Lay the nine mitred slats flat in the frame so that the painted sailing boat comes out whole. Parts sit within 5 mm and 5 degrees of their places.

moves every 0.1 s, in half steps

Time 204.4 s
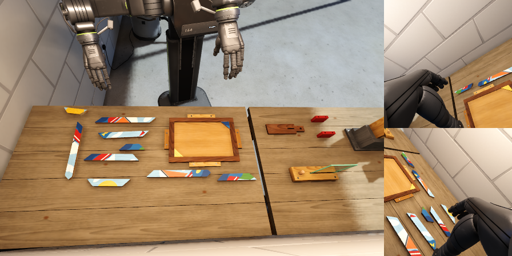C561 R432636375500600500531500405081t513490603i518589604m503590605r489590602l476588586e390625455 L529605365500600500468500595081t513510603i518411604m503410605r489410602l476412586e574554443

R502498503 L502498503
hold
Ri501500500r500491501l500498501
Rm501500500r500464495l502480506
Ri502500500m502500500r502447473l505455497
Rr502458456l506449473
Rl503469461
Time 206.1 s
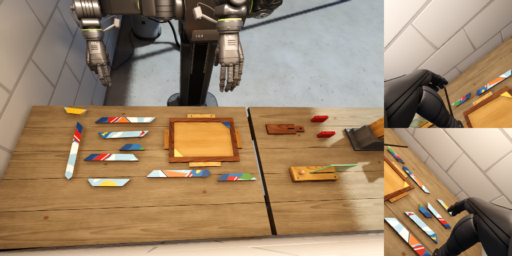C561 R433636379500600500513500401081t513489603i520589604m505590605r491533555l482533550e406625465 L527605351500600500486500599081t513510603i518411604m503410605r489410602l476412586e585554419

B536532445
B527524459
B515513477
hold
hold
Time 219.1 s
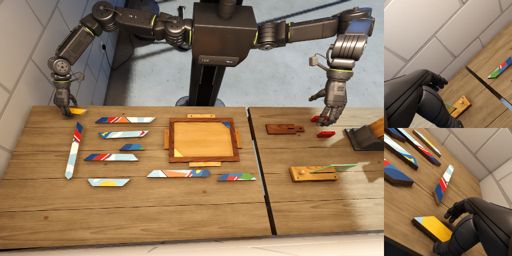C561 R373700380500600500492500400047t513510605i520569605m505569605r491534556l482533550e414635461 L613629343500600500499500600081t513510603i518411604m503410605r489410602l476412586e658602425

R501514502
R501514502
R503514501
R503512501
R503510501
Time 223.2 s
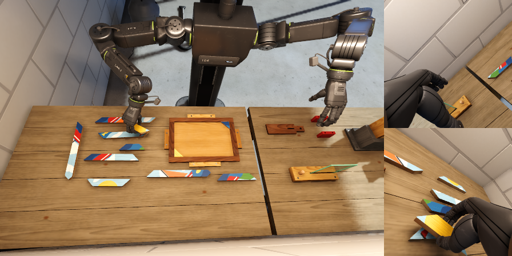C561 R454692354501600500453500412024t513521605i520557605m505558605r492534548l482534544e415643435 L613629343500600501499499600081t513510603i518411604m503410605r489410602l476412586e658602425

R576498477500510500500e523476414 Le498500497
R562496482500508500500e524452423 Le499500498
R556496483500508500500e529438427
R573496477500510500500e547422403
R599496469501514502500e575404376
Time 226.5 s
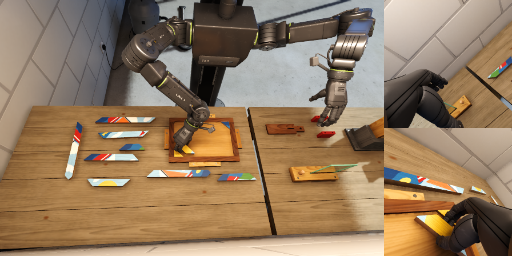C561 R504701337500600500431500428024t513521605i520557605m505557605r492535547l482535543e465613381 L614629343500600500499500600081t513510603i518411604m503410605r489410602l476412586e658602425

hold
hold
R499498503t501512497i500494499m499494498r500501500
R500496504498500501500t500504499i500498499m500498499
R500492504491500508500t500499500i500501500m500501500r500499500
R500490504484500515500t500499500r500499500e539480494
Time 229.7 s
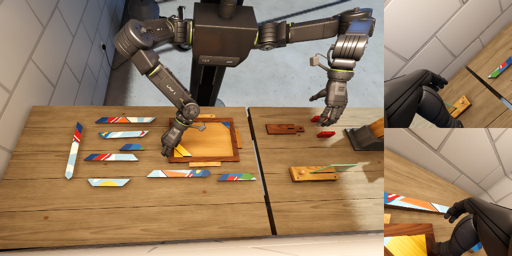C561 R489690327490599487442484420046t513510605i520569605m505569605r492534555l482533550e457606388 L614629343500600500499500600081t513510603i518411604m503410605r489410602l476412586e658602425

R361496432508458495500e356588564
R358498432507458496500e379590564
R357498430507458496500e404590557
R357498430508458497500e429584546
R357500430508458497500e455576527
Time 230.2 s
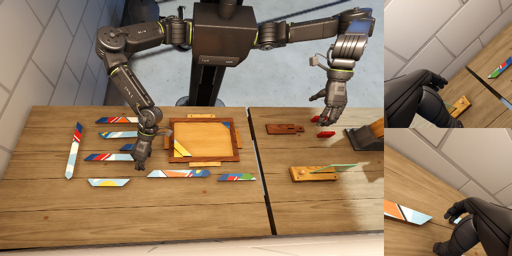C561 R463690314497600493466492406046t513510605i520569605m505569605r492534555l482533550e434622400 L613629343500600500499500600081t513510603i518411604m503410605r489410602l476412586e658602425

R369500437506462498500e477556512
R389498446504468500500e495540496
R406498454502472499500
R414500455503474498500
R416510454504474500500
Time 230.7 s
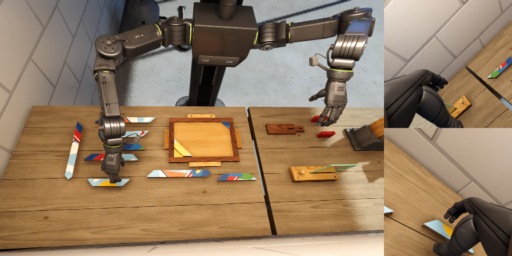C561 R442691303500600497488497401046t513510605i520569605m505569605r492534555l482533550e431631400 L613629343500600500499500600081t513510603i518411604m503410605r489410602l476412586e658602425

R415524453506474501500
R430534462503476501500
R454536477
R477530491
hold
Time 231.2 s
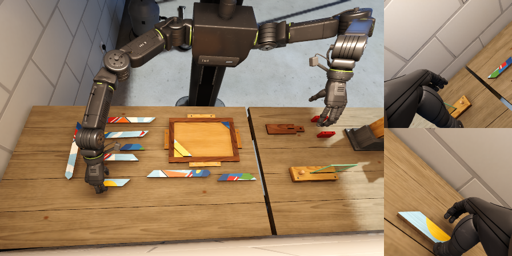C561 R429696296500600500501500400046t513510605i520569605m505569605r492534555l482533550e438640393 L613629343500600501499499600081t513510603i518411604m503410605r489410602l476412586e658602425

hold
hold
hold
hold
R502498503
R502500503t500503500i500497500m500497500
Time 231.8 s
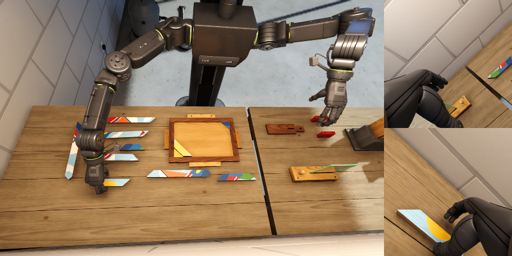C561 R429697296500600500502500400046t513510605i520569605m505569605r492534555l482533550e439641392 L613629343500600501499499600081t513510603i518411604m503410605r489410602l476412586e658602425

R503516505t500505500i500495500m500495500
R503530505t500505500i500495500m500495500
R503536505t500505500i500495500m500495500
R502528503t500504500i500495500m500495500
R502518503t500504500i500495500m500495500
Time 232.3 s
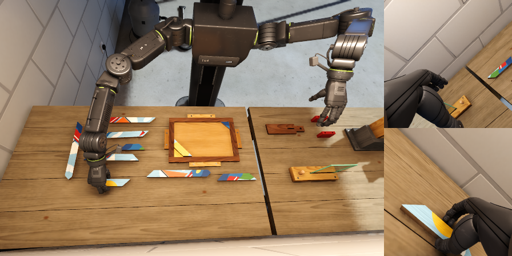C561 R429702297500600500502500400031t513517605i520561605m505561605r492534555l482533550e439643392 L613629343500600501499499600081t513510603i518411604m503410605r489410602l476412586e658602425

Rt500504500i500495500m500495500
Rt500504500i500495500m500495500
Rt500505500i500494500m500495500
Rt500503499i500498499m500499499
R500494504t501509498i499496499m500497499r500500499l500500499
R503474505501502502500t501515496i499494498m500495498r500500497l500500498
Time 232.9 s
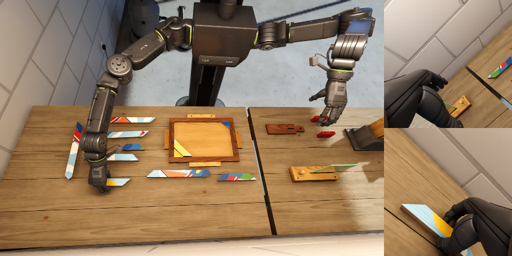C561 R429703297500600500502500400025t513519605i520557605m505557605r492534555l482533550e439644392 L613629343500600500499500600081t513510603i518411604m503410605r489410602l476412586e658602425

R510450508501504502500t501516496i499493498m500493498
R538434523500510500500t501516496i499491498m499492497l501500498e474440526
R569436544500518500500r500500498l501500498
R599452562500526500500r500500498
R617472574502530499500i499492498r500500498l500500498
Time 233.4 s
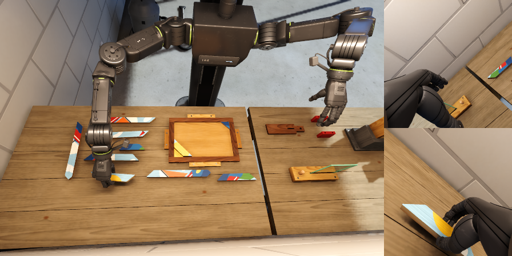C561 R437693301499600500494500400024t513520604i520556606m505556605r492534551l483533547e433633398 L613629343500600501499499600081t513510603i518411604m503410605r489410602l476412586e658601425

R626488578501532497500
R629494578501534497500r499500498l500500498e491478515
R632498579500536500500e501490502
R632498579500536500500e511490491
R634496578500536500500r500501499l500501499
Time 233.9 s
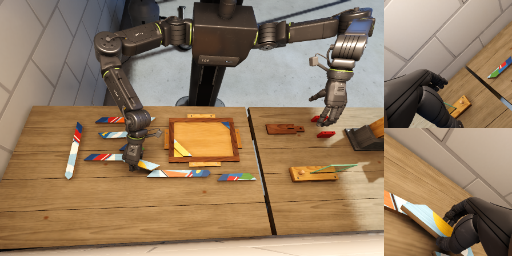C561 R462692316500600500472500404024t513520604i520556606m505556605r492533549l482533544e431628401 L613629343500600501499499600081t513510603i518411604m503410605r489410602l476412586e658602425

R632496579500534500500
R632498579500534500500e549474454
R631498577500534500500e567462445
R623500573500532500500r500501499l500501499e579450442
R610500567500530500500e590442444
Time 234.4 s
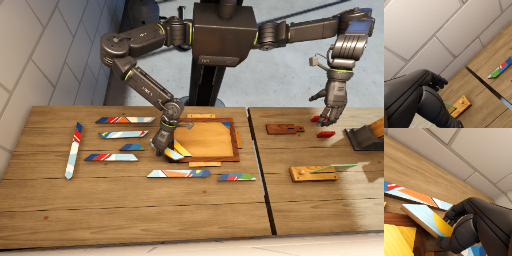C561 R487692330500600500451500413024t513520604i520556606m505556605r492535548l482534544e440622393 L613629343500600501499499600081t513510603i518411604m503410605r489410602l476412586e658602425

R595500558502526499500e590442451
R581500552503522501500e593444459
R583504551503522501500e607440462
R584510553501524502500e620440465
R571518544500520500500e607454471
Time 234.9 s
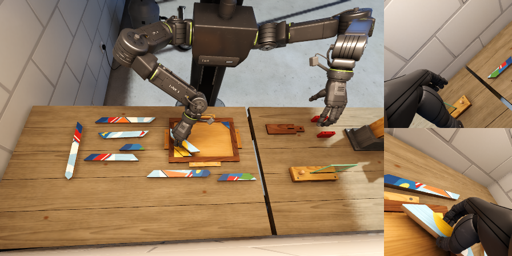C561 R505693340500600500437500422024t513520604i520556606m505556605r492535547l482535543e459611385 L613629343500600501499499600081t513510603i518411604m503410605r489410602l476412586e658602425

R547522532e580474480
R523518516e543490489
R505512508e520498494
hold
hold
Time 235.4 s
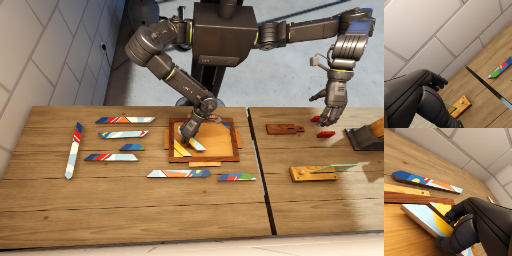C561 R511696344500600500433500426024t513520604i520556606m505556605r492535547l482535543e469607383 L613629343500600500499500600081t513510603i518411604m503410605r489410602l476412586e658602425

hold
R498514501
R498530501499500498500
R497536502
R497530502
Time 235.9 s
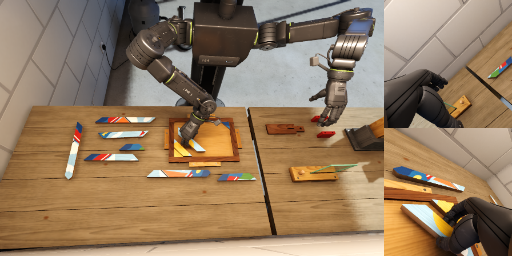C561 R510700344500600500433500426024t513520604i520556606m505556605r492535547l482535543e469610381 L614629343500600500499500600081t513510603i518411604m503410605r489410602l476412586e658602425

hold
R499508503
hold
hold
hold
Rt501512497i499494498m500495498r500501500
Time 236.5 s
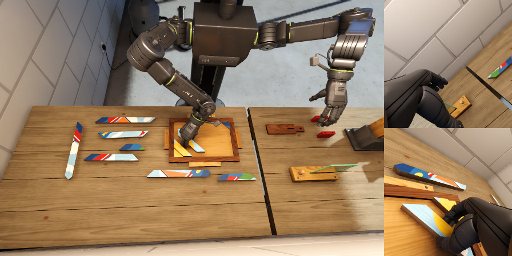C561 R510702344501600500433500426024t513520604i520556606m505556605r492535547l482535543e469611381 L614629343500600500499500600081t513510603i518411604m503410605r489410602l476412586e658602425

R499496503498500501500t500504499i500498499m500498499
R500494504490500507500t500499500i500501500m500501500r500499500
R502490503483500514500t500499500i500501500m500501500r500499500e546480497
R498488501475502521500t500499500i500502500m500502500e567472497
R492488495475502523500t500498500i500503500m500503500e567474497
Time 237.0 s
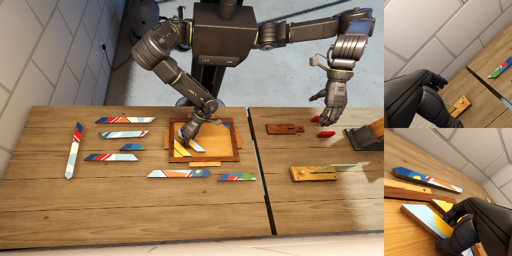C561 R510700344493599491433489427028t512518604i520559605m505559605r492535547l482535543e474609380 L613629343500600501499499600081t513510603i518411604m503410605r489410602l476412586e658602425

R483492485480502517500t500495500i500507500m500506500r500500501l500500501e542486499
R475494476t500491500i500510500m500509500l501498502
R470498472r500499505l500498504
R471498473r500499504l500499503
R477498479i500501500
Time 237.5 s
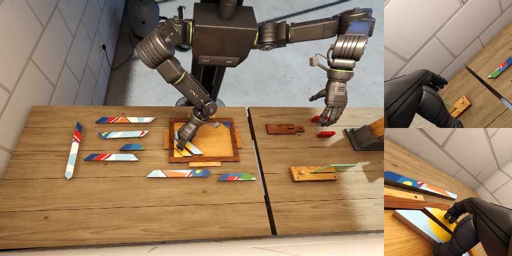C561 R506700339487598485434480428047t512509604i520569605m505568605r492534552l482533547e478607380 L613629343500600501499499600081t513510603i518411604m503410605r489410602l476412586e658602425

R484498486r500500502l500500501
Rl500500501
Rr500500502l500500501
R498500501r500500502l501500503
hold
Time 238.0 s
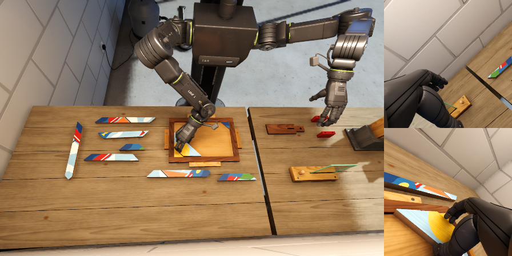C561 R505700338487598485433480428048t512508604i520569605m505568605r492534554l482533549e477607381 L614629343500600500499500600081t513510603i518411604m503410605r489410602l476412586e658602425

hold
R504500507
R508498512
R509492513t500502500
R506482513
R497464509500496500500
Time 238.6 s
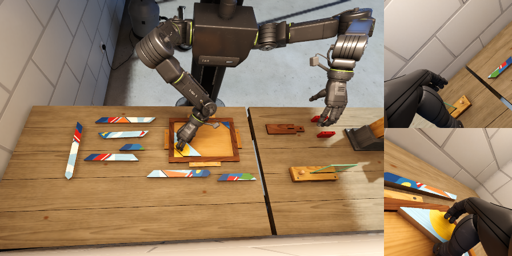C561 R506699339487598485434480428046t512509604i520569605m505568605r492534555l482533550e477607381 L614629343500600501499499600081t513510603i518411604m503410605r489410602l476412586e658602425

R481448507502492499500e470460527
R440446510503480498500e425452546
R401456516507468496500e373462568
R369472522508458495500e310504589
R353486526510452493500e269554618
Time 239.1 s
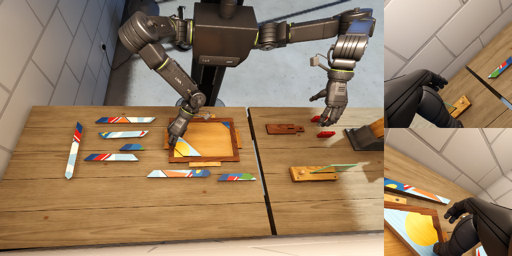C561 R494690341491599486444483419046t512510604i520569605m505568605r492534555l482533550e460600390 L614630343500600500499500600081t513510603i518411604m503410605r489410602l476412586e658602425

R346494528511450495500e260600648
R344498527511448495500e283628676
R344500527512448497500e320646693
R347500525511448498500e366652691
R363502524509454499500e413640663
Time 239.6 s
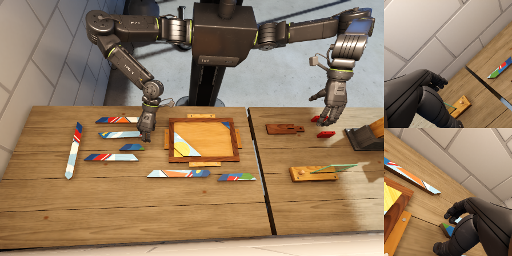C561 R465689346499600493474493404046t512510604i520569605m505568605r492534555l482533550e420622422 L613629343500600500499500600081t513510603i518411604m503410605r489410602l476412586e658602425

R383502521507460500500e448616626
R398502518506466501500
R402506518506468501500
R401518516506468501500
R405530516507468500500e497530543
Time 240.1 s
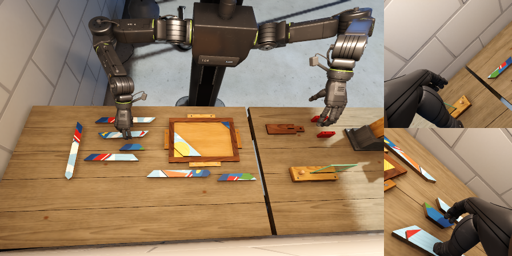C561 R444691349500600498499498400046t512510604i520569605m505568605r492534555l482533550e413641443 L613629343500600501499499600081t513510603i518411604m503410605r489410602l476412586e658602425

R429536512506476501500e496512524
R458532508e498502511
R482522505e498498501
Re497498499
hold
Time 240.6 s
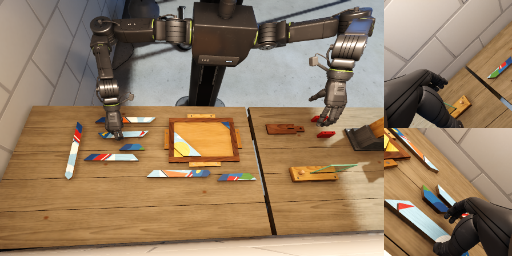C561 R435696351500600500509500400046t512510604i520569605m505568605r492534555l482533550e413642446 L613629343500600501499499600081t513510603i518411604m503410605r489410602l476412586e658602425

R501500502
hold
hold
R502516503t500503500i500497500m500497500
R505532504t500505500i500495500m500495500
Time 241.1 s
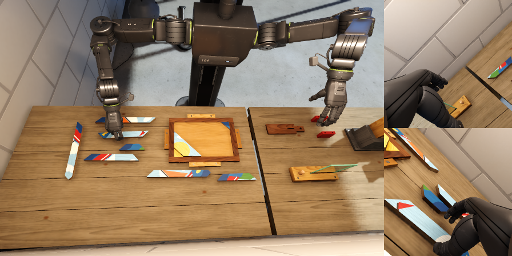C561 R435697351500600500509500400045t512511604i520568605m505568605r492534555l482533550e413642446 L613629343500600500499500600081t513510603i518411604m503410605r489410602l476412586e658602425

R503538505t500505500i500495500
R502530503t500504500i500495500m500495500
R501518502t500504500i500495500m500495500
Rt500504500i500495500m500495500
Rt500504500i500495500m500495500
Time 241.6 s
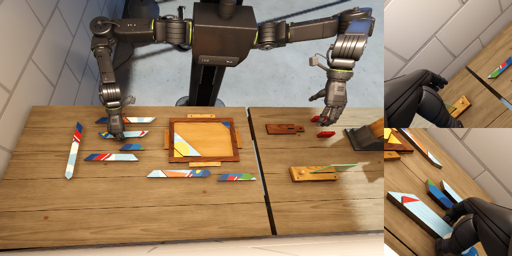C561 R435703351500600500509500400030t513517604i520560605m505559605r492534555l482533550e413642445 L613629343500600500499500600081t513510603i518411604m503410605r489410602l476412586e658602425

Rt500504500i500494500m500495500
R501498502t500502500i500494500m500495500
R501494502t500503499i500498499m500499499
R504474502t501510498i499497499m500498499r500500499l500500499
R511452502500504500500t501516496i499495498m500495498r500500497l500500498
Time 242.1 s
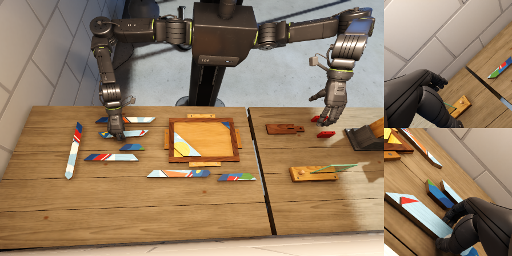C561 R435702351500600500509500400026t513518604i520556605m505557605r492534555l482533550e413642445 L613629343500600501499499600081t513510603i518411604m503410605r489410602l476412586e658602425

R542438502500512500500t501516496i499493498m500494498
R575436499500524500500i499492498m500492497l500500498
R610452498500532500500r500500498l501500498
R631468496500540500500r500500498
R644484498498542501500i499492498r500500498l500500498
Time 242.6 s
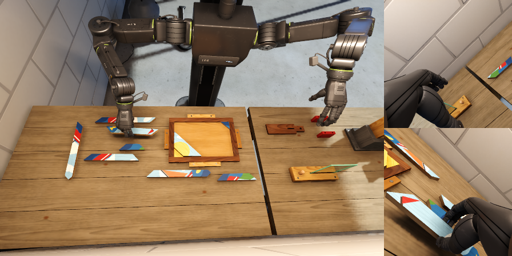C561 R449692351500600501494501400024t512520604i520556605m505556605r492534551l483533547e414639439 L613629343500600500499500600081t513510603i518411604m503410605r489410602l476412586e658602425

R648494497498544501500
R648496497497544499500r499500498l500500498
R648498497499544498500
R649498499499544498500e593446338
R649500499501544497500r500501499l500501499e622428338
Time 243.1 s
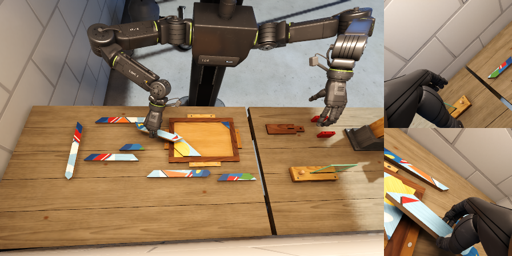C561 R477691350499600500466500406024t512520604i520556605m505556605r491533549l482533544e423629412 L613629343500600500499500600081t513510603i518411604m503410605r489410602l476412586e658602425

R635498499499540498500e635416358
R619498500499536498500e642412384
R600498500498532501500e633422412
R588498500500528500500t502515497r500501499l500501499e629436431
R593504500500528500500e636448438
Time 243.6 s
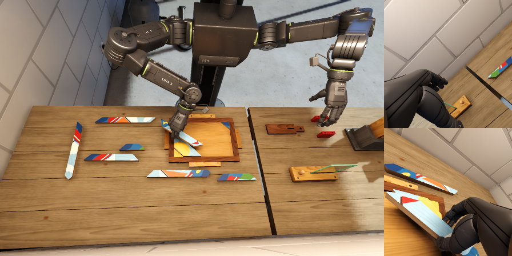C561 R501692349500600500444500417024t512520604i520556605m505556605r492535548l482534544e449614389 L614629343500600500499500600081t513510603i518411604m503410605r489410602l476412586e658602425

R596508498500530500500e642456447
R581518500500524500500e623472459
R553522501e588486474
R525518503499508498500e549494487
hold
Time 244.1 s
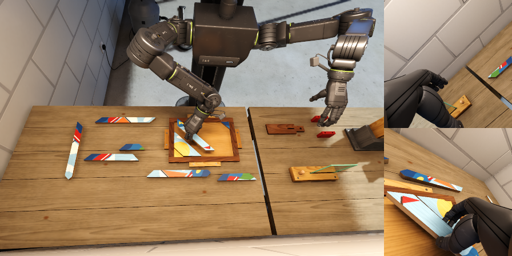C561 R515695348499600500433500426024t513520605i520556605m505556605r492535547l482535543e470608382 L614630343500600501499499600081t513510603i518411604m503410605r489410602l476412586e658602425

hold
hold
R498500501
hold
R498502501
R496516500500498500500e512500497
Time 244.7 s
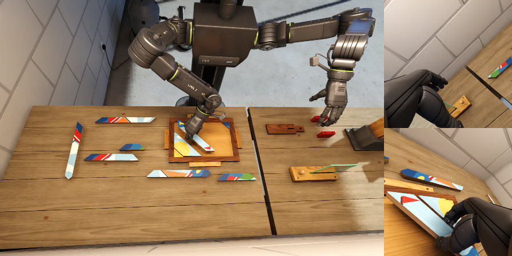C561 R515696348500600500432500426024t513520605i520556605m505556605r492535547l482535543e471608382 L614629343500600500499500600081t513510603i518411604m503410605r489410602l476412586e658602425

R496530500e525500494
R497534499e526502493
R498528501
R498516501
hold
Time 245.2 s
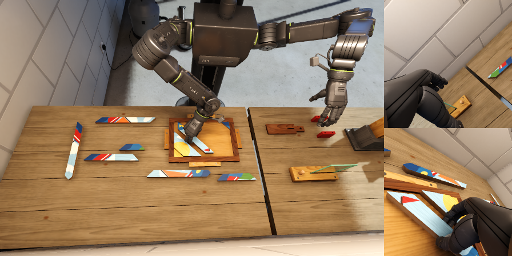C561 R515701348500600500433500426024t513520605i520556605m505556605r492535547l482535543e474608381 L614629343500600501499499600081t513510603i518411604m503410605r489410602l476412586e658602425

hold
hold
Rt501512497i499494498m500495498r500501500
R498498501499500503500t500504499i500498499m500498499
R498494501491500508500t500499500i500501500m500501500r500499500e526488500
R499492503484500515500t500499500i500501500m500501500r500499500
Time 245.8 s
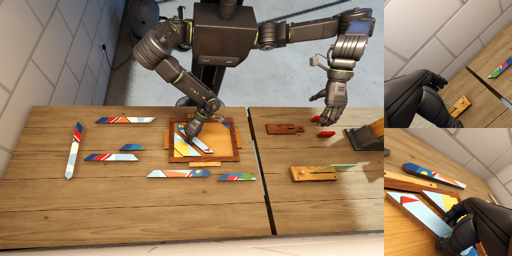C561 R514701348498600498433497426027t513518605i520557605m505557605r492535547l482535543e475608380 L613629343500600501499499600081t513510603i518411604m503410605r489410602l476412586e658602425

R499490503475500521500t500498500i500502500m500502500e571478499
R499492503475500523500t500498500i500503500m500502500e573484498
R493494497480500517500t500495500i500506500m500505500r500500501l500500501e552490500
R485496488488500510500t500497500m500505500r500499503
R479498482t500499500i500503500l500498504
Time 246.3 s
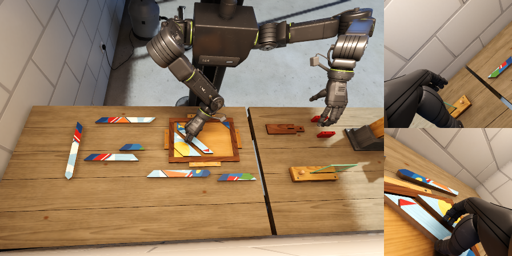C561 R513700347486598486434480427037t513514605i520563605m505563605r492534549l481535544e486605380 L614630343500600500499500600081t513510603i518411604m503410605r489410602l476412586e658602425

R478498481r500499505l501497504
R482498483r500500504l501499504
Rr500500503l501500503
R492500495r500500503l500500502
hold
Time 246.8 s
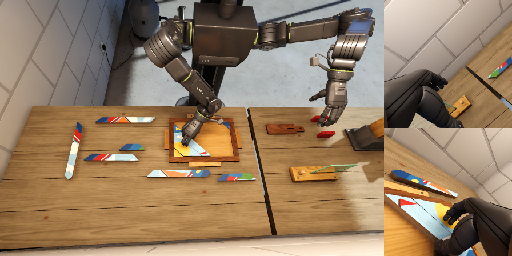C561 R511700344486598485435480427037t513514605i520564605m505564605r492533555l482533549e484605380 L614629343500600500499500600081t513510603i518411604m503410605r489410602l476412586e658602425

Rl500500501
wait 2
R504498507
R508498512
R509492513
R506484513
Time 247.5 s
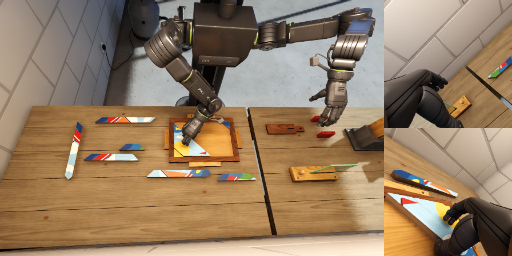C561 R511699345486598485435480427037t513515605i520564605m505564605r492534555l482533550e484605380 L614629343500600501499499600081t513510603i518411604m503410605r489410602l476412586e658602425

R497466507500498500500
R485452503502494499500
R451450494503482498500e433454536
R414458489507470496500e394456549
R385472484508458495500e345482559
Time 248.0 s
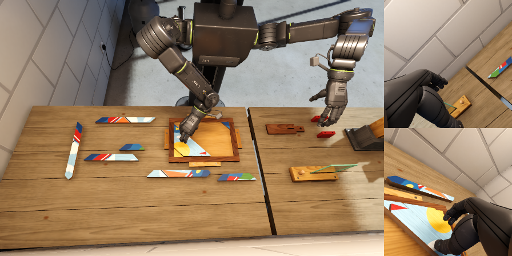C561 R507692345488598486440481422037t513515605i520564605m505564605r492534555l482533550e476599385 L614630343500600501499499600081t513510603i518411604m503410605r489410602l476412586e658602425

R372486483510454493500e303524570
R368494483510452493500e285560587
R367498481510452493500e290586607
R365500482511452495500e315596619
R368500483509452496500e349594624
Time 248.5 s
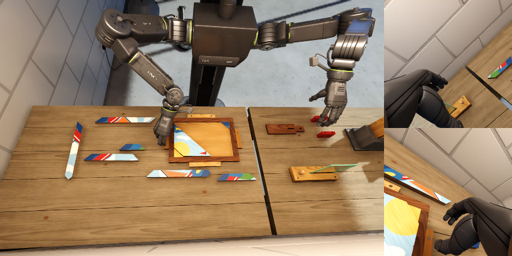C561 R482690341496600491466490406037t513515605i520564605m505564605r492534555l482533550e438608402 L613629343500600501499499600081t513510603i518411604m503410605r489410602l476412586e658602425

R383498485508458497500e390582607
R401498487506464498500e423568588
R411500488507466500500e446564568
R413506487507466500500e457564559
R410520486507468500500e467560548
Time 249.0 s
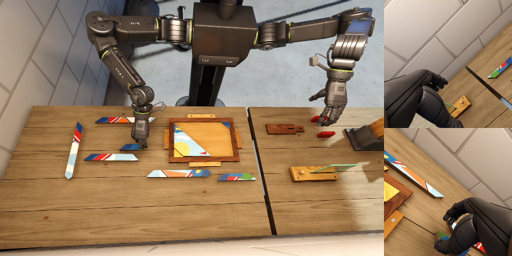C561 R462691338500600497492497400037t513515605i520564605m505564605r492534555l482533550e421622420 L613629343500600500499500600081t513510603i518411604m503410605r489410602l476412586e658602425

R416530488507470500500e477556531
R438536492506478501500e486542519
R465532497503486501500e493532507
R486520500e497518502
Re501504497
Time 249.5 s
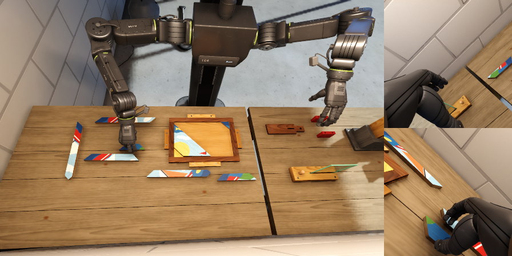C561 R451697336500600500506500400037t513515605i520564605m505564605r492534555l482533550e418630424 L613629343500600500499500600081t513510603i518411604m503410605r489410602l476412586e658602425

hold
hold
hold
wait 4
R504498502
hold
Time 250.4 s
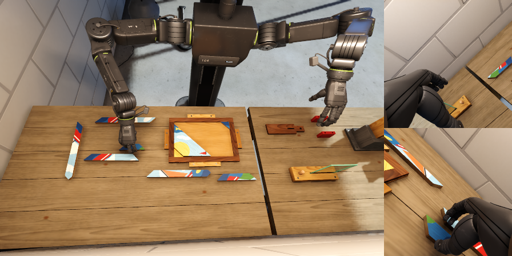C561 R451697336500600500506500400037t513515605i520564605m505564605r492534555l482533550e418630424 L613629343500600500499500600081t513510603i518411604m503410605r489410602l476412586e658602425

hold
hold
hold
R497516502500502500500t500506500i500495500m500495500
R492532503e500520496
R492538503t500505500i500495500m500495500e500522496
